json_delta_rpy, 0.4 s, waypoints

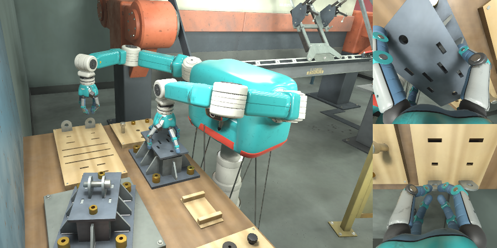R 511 -398 91, 0 0 -100, 58 -81 0, 19, tips 0 -16 123, 16 0 123, 0 16 123, -16 0 123. L 370 -12 78, 1 -1 -100, 100 -2 1, 102, tips 0 60 123, 95 0 109, 0 -56 123, -101 0 103. Base. Camera 903 790 616, -56 -71 -43, -80 59 7

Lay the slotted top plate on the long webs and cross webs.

{"right": {"position": {"x": -0.3, "y": 0.2, "z": 0.3}, "index": {"index_x": 0.2, "index_y": 0.0, "index_z": -0.4}, "middle": {"middle_x": 0.0, "middle_y": 0.4, "middle_z": -0.5}, "ring": {"ring_x": 0.1, "ring_y": 0.0, "ring_z": 0.0}}, "left": {"position": {"x": -0.9, "y": -1.9, "z": 2.6}, "rotation": {"roll": 0.7, "pitch": -0.6, "yaw": 0.0}, "grip": 0.69, "thumb": {"thumb_x": 0.0, "thumb_y": -29.3, "thumb_z": -1.7}, "index": {"index_x": 3.1, "index_y": 0.0, "index_z": -3.0}, "middle": {"middle_x": 0.0, "middle_y": 41.0, "middle_z": -7.7}, "ring": {"ring_x": 0.6, "ring_y": 0.0, "ring_z": 1.1}}}
